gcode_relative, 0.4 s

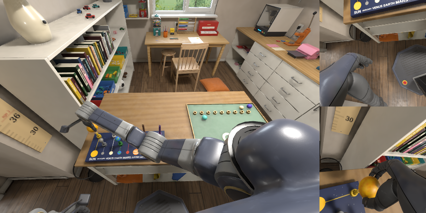R 607 148 147, 0 0 -100, 91 41 0, 50, tips 15 12 124, 24 78 126, 6 77 126, -10 43 56, -22 42 51. L 187 215 135, -52 -9 -85, -84 -14 53, 96, tips 15 12 123, 21 -106 124, 4 -106 125, -13 -107 122, -28 -104 102. Base. Head -26 48. Camera 103 -34 729, 60 -30 -74, -45 -90 0

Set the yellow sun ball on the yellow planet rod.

T1 G91 G1 X-0.8 Y0.1 Z-28.3 A0.0 B0.0 C0.0 S35.3
